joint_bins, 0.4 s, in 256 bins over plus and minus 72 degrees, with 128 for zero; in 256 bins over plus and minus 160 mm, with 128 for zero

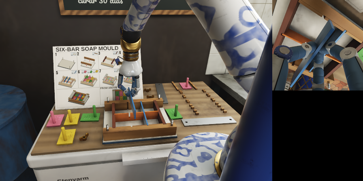R joints -53 34 -31 100 22 51 101, 470 241 980, 0 1 -100, 4 -100 -1, 0, tips 0 -10 145, 5 5 145, -5 5 144. Torso joints 586. Base. Camera -184 301 1336, 88 -11 -46, -12 -99 1

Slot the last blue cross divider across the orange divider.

127 131 129 129 130 125 131 61 128 128 128 128 128 128 128 128 128 128 128 128 128
